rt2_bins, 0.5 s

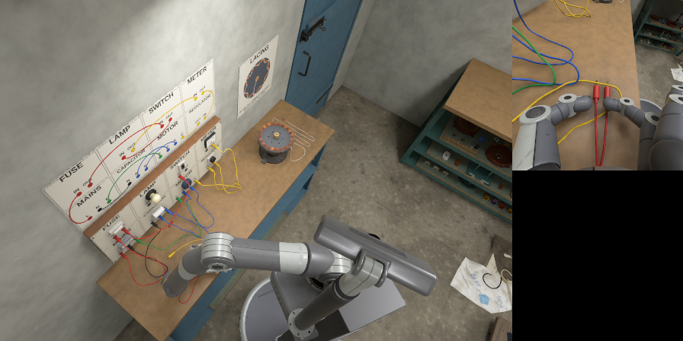R 394 335 842, 46 -68 -57, -77 -63 12, 16, tips 0 -21 157, 30 123 159, 0 19 160, -30 124 157. Base. Camera -119 443 2381, 47 -26 -85, -38 -92 7

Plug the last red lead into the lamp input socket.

0 133 122 120 128 128 128 227 128 128 128 128 128 128 128 128 128 128 128 128 128 128 128
